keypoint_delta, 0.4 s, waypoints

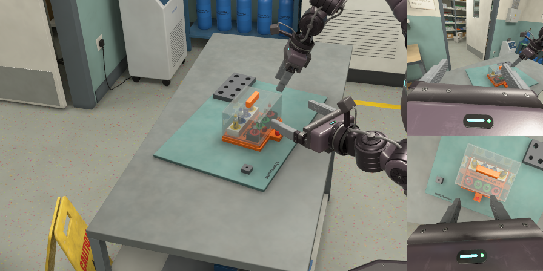R 186 861 1445, -41 91 3, 7 0 100, 60. L 171 712 1045, -63 7 78, 78 3 63, 110. Base. Camera 1087, -3 59 81, 100 5 0

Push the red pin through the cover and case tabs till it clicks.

done
